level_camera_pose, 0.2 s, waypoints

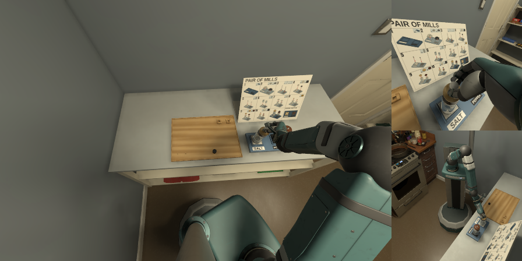R 389 703 386, -27 87 42, 84 -1 55, 19, tips 15 30 124, 24 64 125, 7 65 125. Base. Head 62 62. Camera 885, 0 88 47, 100 0 0
R597676347473587542584499555019t500500500i500500500m500500500 B500500500 E500500

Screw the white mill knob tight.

R597676347476592530577499564021t500498500i500502500m500502500
